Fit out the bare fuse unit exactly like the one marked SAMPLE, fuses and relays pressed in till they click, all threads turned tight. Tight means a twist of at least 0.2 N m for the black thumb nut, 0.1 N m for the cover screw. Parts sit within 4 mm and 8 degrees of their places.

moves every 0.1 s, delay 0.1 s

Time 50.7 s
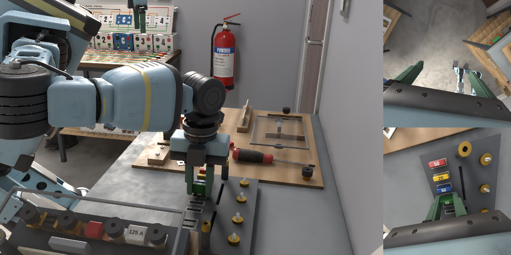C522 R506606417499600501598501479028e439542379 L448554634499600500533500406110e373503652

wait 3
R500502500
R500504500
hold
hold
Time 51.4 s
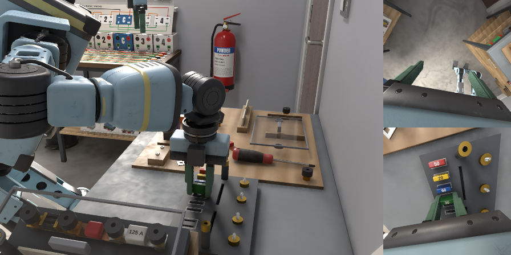C522 R506606417499600501598501479028e439542379 L448554635500600500533500406110e373503652

R499507499
R499509499
R499510498
R498512498500501501500
R498514498
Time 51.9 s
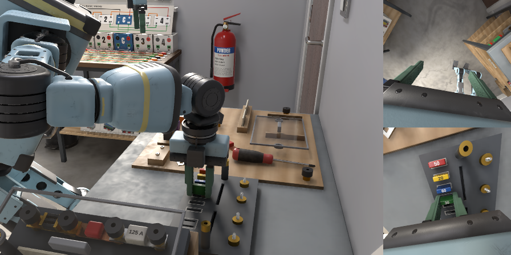C522 R506606417500600501598500479028e439542379 L448554635500600500533500406110e373503652

R498515497
R498516497
R498516497
R498515497
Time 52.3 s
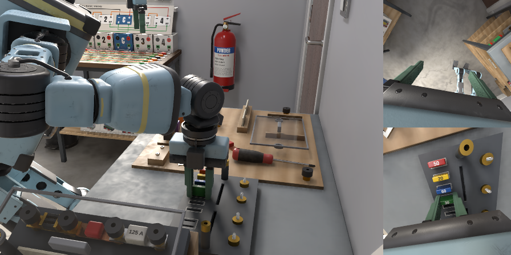C522 R506607417500600501598500479028e438542379 L448554635500600500533500406110e373503652

R498514497
R498510498
R499505499
R499502499
R500500499
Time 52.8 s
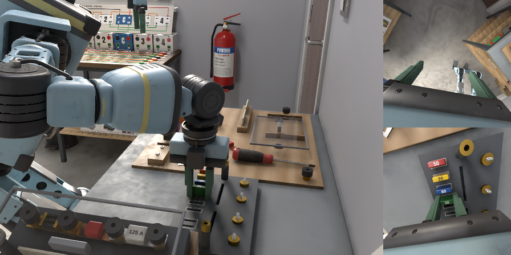C522 R506607417500600501598500479028e439542379 L448554635499600500533500406110e373503652

R500499499
hold
hold
R500500500500500500500
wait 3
R500500500500500500510
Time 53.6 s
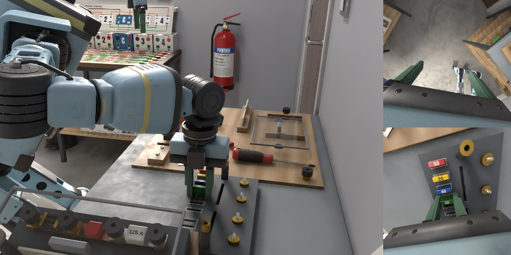C522 R506607417500600501598501479028e439542379 L448554634499600500533500406110e373503652

R500500500500500500508
hold
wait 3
R500499500
R500496500500501501500
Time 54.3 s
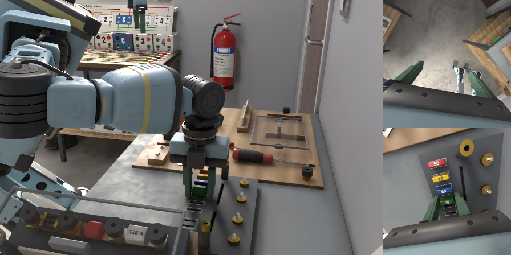C522 R506607417500600501598501479036e439542379 L448554634499600500533500406110e373503652

R500494500
R500496500
hold
hold
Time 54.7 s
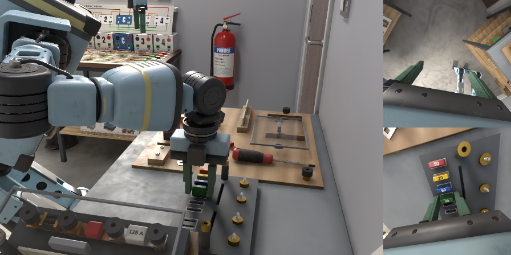C522 R506605417499600501598501478036e439541379 L448554634499600500533500406110e373503652

R500500500500500500464
hold
hold
hold
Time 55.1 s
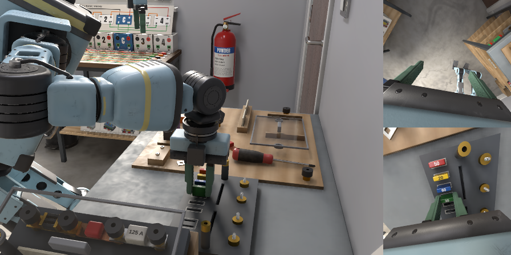C522 R506605417499600501598501478028e439541379 L448554634499600500533500406110e373503652

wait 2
R499503499
R499506499
R499509498
R498512498
R498514497
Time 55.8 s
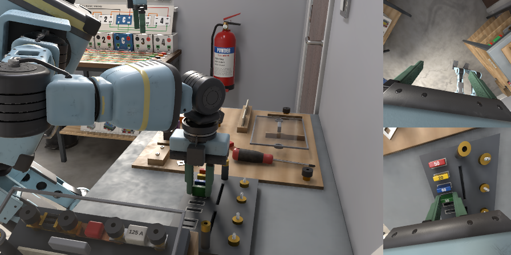C522 R506605417499600501598501479028e439541379 L448554635500600500533500406110e373503652

R498516497
R498516497
R498518497
hold
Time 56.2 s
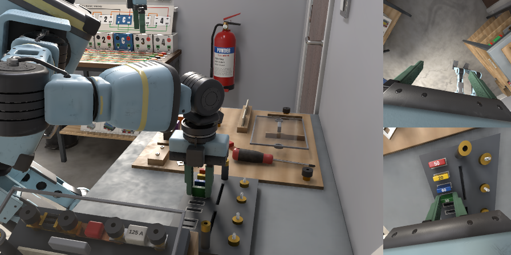C522 R506606417500600501598500478028e438541379 L448554635500600500533500406110e373503652

R498517497
R498512498
R499507499
R499504499
R500501500
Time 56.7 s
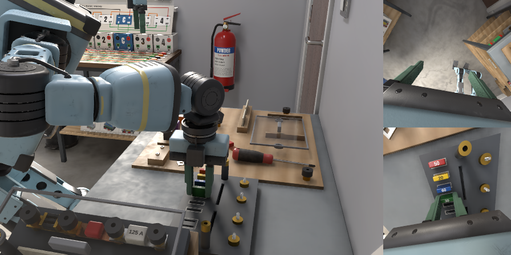C522 R506606417500600501598500478028e438541379 L448554635499600500533500406110e373503652

R500500500
hold
hold
R500500500500500501510
R500500500500500501508
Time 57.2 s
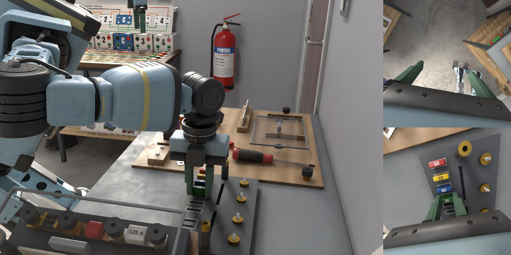C522 R506606417500600501598501478028e438541379 L448554634499600500533500406110e373503652

hold
hold
R500492500
R500478500
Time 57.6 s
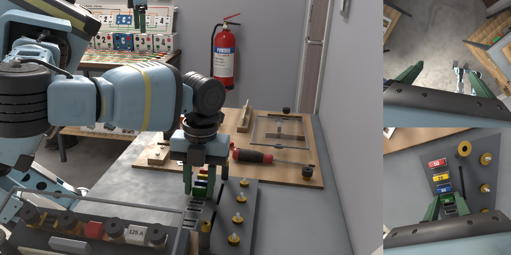C522 R506606417499600501598501478036e439541379 L448554634499600500533500406110e373503652

R498465504
R496459512
R493466525
R489481541
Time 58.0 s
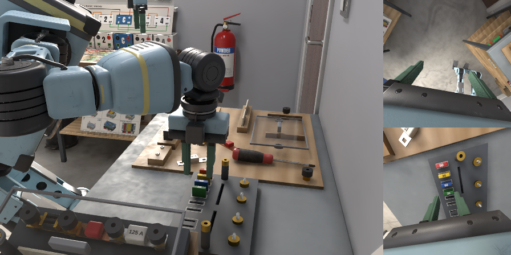C522 R505592419499600501598501478036e439541379 L448554634499600500533500406110e373503652

R487494550
R486501553
R485504553
R485505552
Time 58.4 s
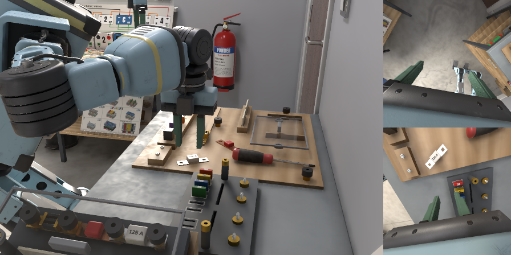C522 R499588439499600500598501478036e448542382 L448554634499600500533500406110e373503652

R486505552e538506518
R488505553e541504523
R490504554
R491505554
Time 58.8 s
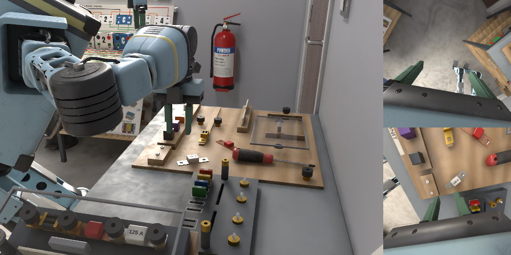C522 R493590462499600500598501478036e464544391 L448554634499600500533500406110e373503652

R494505554
R496505554
R498505554
R500505554500499500500e534503553
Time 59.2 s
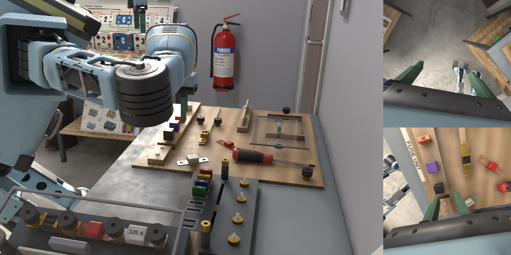C522 R490592485499600500598501478036e483548409 L448554634499600500533500406110e373503652

R503504551
R505503546
R504503537
R504503527
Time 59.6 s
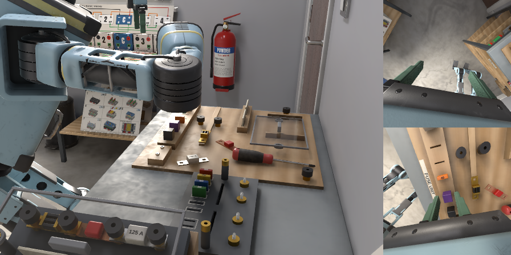C522 R490593507498600500598501479036e495549431 L448554635499600500533500406110e373503652

R503502516
hold
R500500501
hold
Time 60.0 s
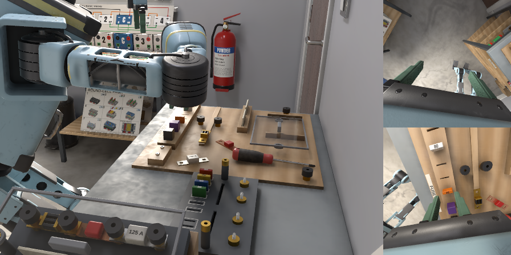C522 R491594515499600500598501479036e498550439 L448554635499600500533500406110e373503652

hold
hold
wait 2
R501513500500501499504
R501526500500501498500
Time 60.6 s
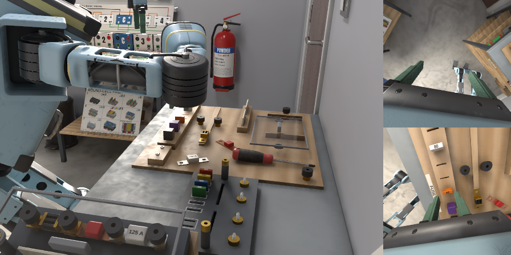C522 R491595515499600500598501479036e498550439 L448554634499600500533500406110e373503652

R501526500
R501518500
R500509500
R500503500
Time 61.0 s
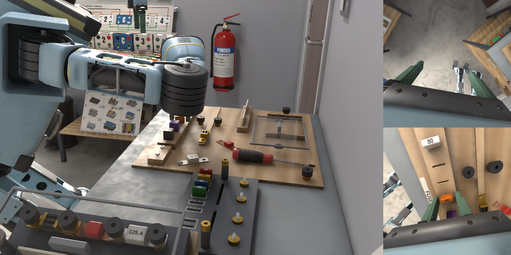C522 R491604515500600500598500478040e497555438 L448554634499600500533500406110e373503652

hold
hold
R500500500500500500460
hold
hold
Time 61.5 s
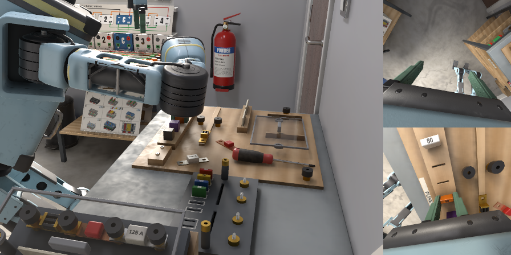C522 R492605515500600500598500478028e497556438 L448554634499600500533500406110e373503652

hold
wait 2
R500484500
R500468498e502481500
R501459490
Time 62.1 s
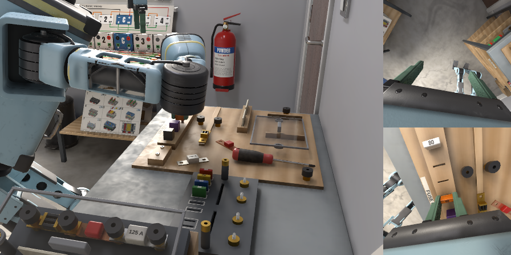C522 R492600515500600500598500478028e497554438 L448554634499600500533500406110e373503652

R502458478
R504467464
R505478452
R505485446
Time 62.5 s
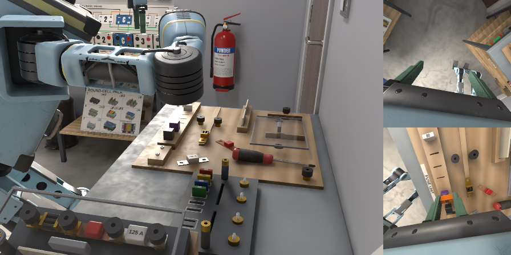C522 R493585504501600500598500478028e495546430 L448554635499600500533500406110e373503652

R505488446
R506490446e467494453
R506490445e463493455
R506490445
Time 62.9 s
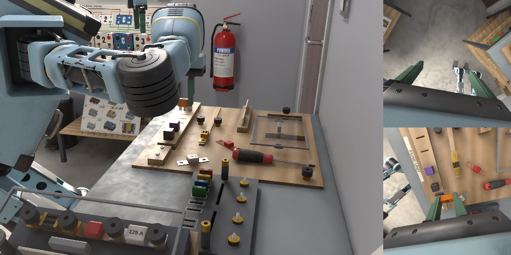C522 R496579480501600501598500478028e483543408 L448554635499600500533500406110e373503652

R506490445
R506490445
R506490446
R506491446
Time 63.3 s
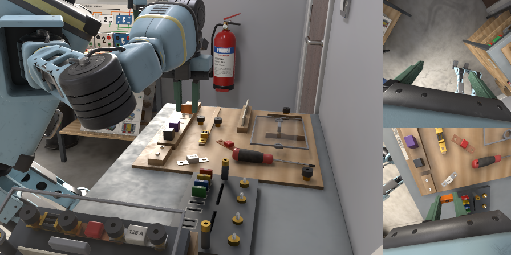C522 R499575456500600501598500479028e465542392 L448554634499600500533500406110e373503652

R506492445
R506495444
R506500445
R505509447
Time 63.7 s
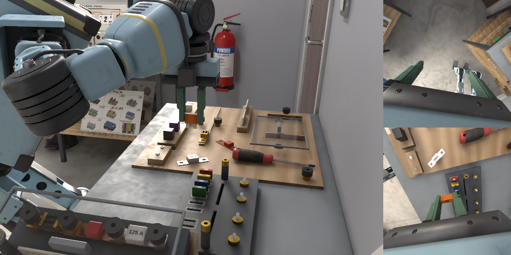C522 R502572432500600501598500478028e449541383 L448554634499600500533500406110e373503652

R505519451499500501500e473502491
R504533461
R504544474
R502547487
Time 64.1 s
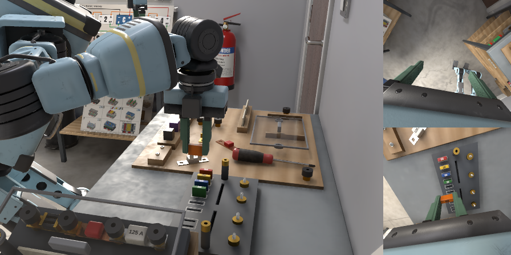C522 R504583413499600500598501478028e437541379 L448554634499600500533500406110e373503652

R500543497
R500533501
R500523501
R500512500
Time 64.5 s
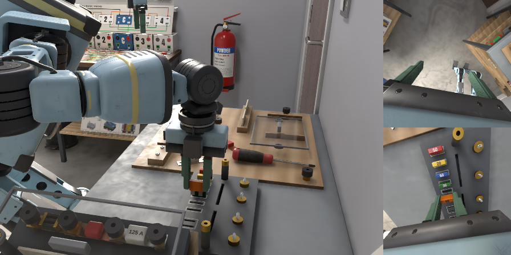C522 R504600411499600500598501478028e434540378 L448554634499600500533500406110e373503652

hold
R500500500
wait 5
R500501501
R500503501
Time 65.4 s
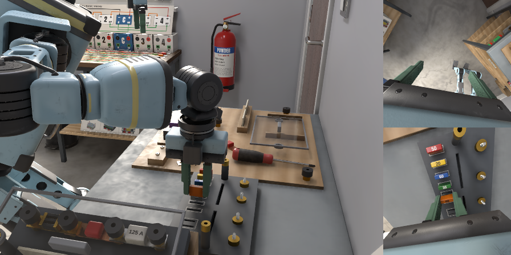C522 R504602411500600500598500478028e434540378 L448554634499600500533500406110e373503652

R500505500
R500506500
R500508500
R499509499
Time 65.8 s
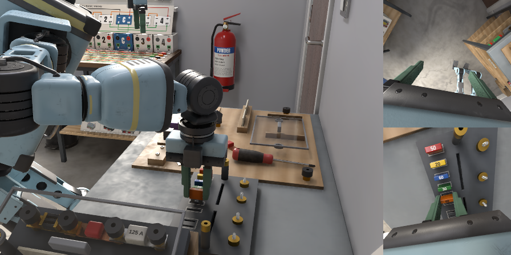C522 R504604411500600500598500478028e435540379 L448554634499600500533500406110e373503652

R499512499501499500500
R498514498e498505499
R498516498e500504500
R498519498
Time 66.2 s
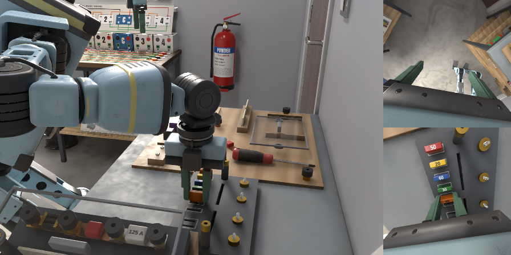C522 R504605411501600501598499479028e434541378 L448554635500600500533500406110e373503652

R498521498
R498521497
hold
R498518497
R499513498
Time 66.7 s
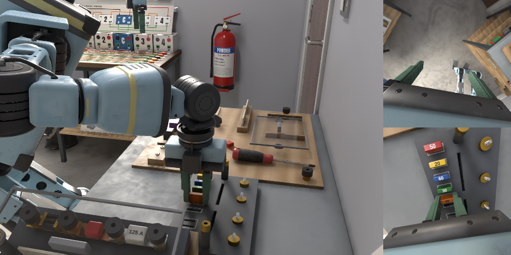C522 R504606411501600501598499479028e434541378 L448554635500600500533500406110e373503652

R499507499
R499503500
R500500500
hold
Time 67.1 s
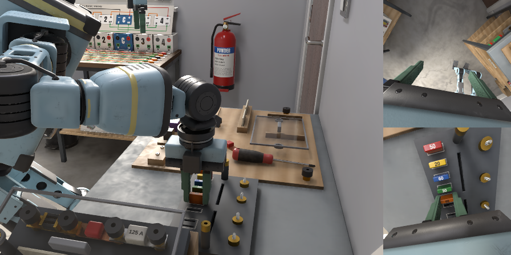C522 R504606411501600501598499479028e434541378 L448554635499600500533500406110e373503652

hold
R500500500500500500510
R500500500500500500508
hold
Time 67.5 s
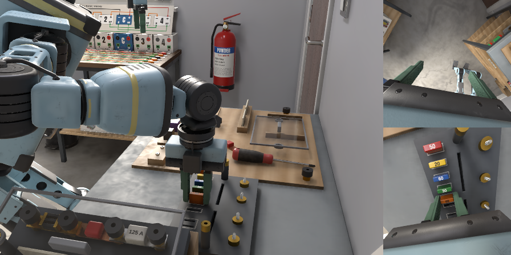C522 R504606411501600501598500479036e434541378 L448554634499600500533500406110e373503652

hold
R500497500
R500484500
R499470502
R498460509
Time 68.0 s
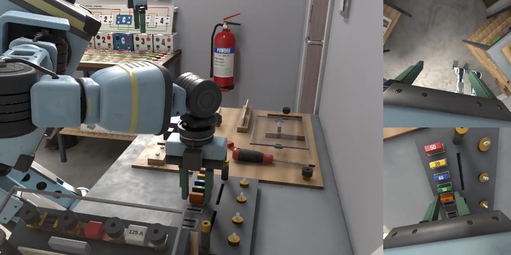C522 R504603411500600501598500479036e434541378 L448554634499600500533500406110e373503652

R497457518
R495468534
R493482548500500501500
R492492554
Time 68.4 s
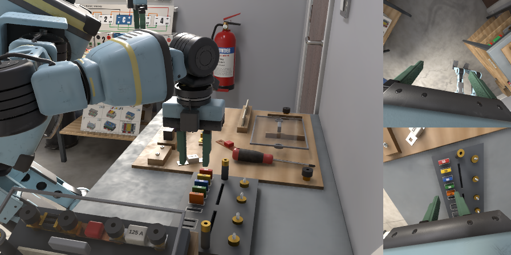C522 R503587419501600501598499479036e437540379 L448554634499600500533500406110e373503652

R492496556
R492497556
R492497555
R492498555e543503522
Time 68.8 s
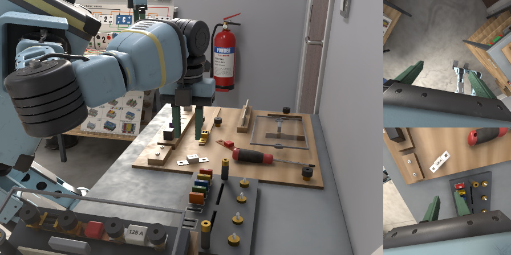C522 R499584443500600500598500479036e451542384 L448554634499600500533500406110e373503652

R492498556e546501528
R492497556e546499533
R492497555
R493497555
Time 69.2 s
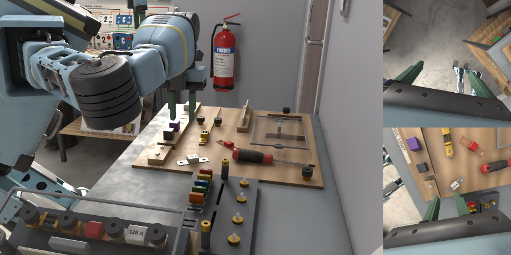C522 R495583467500600500598500479036e470543396 L448554634499600500533500406110e373503652

R494498555
R496497556
R497497556e533496554
R499497556500500500500e528494555
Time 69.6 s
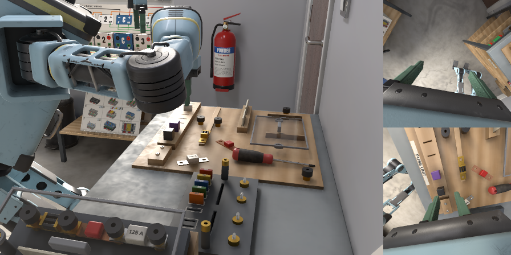C522 R492581491500600500598500479036e488543416 L448554634499600500533500406110e373503652

R502497556e523495556
R505498556e518496555
R507499555
R509503554
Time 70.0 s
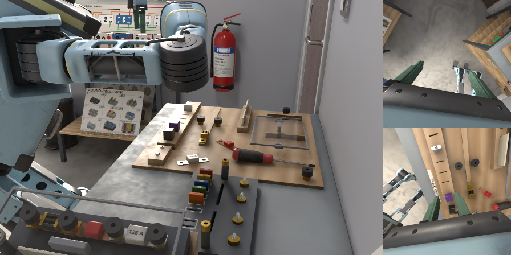C522 R492580516499600499598500479036e499541441 L448554634499600500533500406110e373503652

R511510551
R509520541
R507528529
R504528515
